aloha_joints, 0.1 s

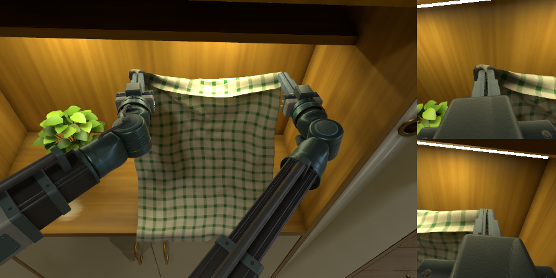R joints -5 167 174 79 -48 -83, 935 82 1324, 61 78 -14, 79 -61 1, 2. L joints 0 36 40 -75 -53 82, 674 348 1310, 61 76 -20, 78 -62 1, 3. Torso joints 869. Camera 350 -182 1803, 48 42 -77, 69 -72 4
[-0.009, 0.036, 0.040, -1.317, -0.919, 1.423, 0.03, -0.089, 0.167, 0.174, 1.382, -0.830, -1.450, 0.02, 0.869]

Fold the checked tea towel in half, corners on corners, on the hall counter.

[0.068, 0.052, 0.057, -1.139, -0.858, 1.281, 0.00, -0.132, 0.184, 0.191, 1.205, -0.795, -1.316, 0.00, 0.869]
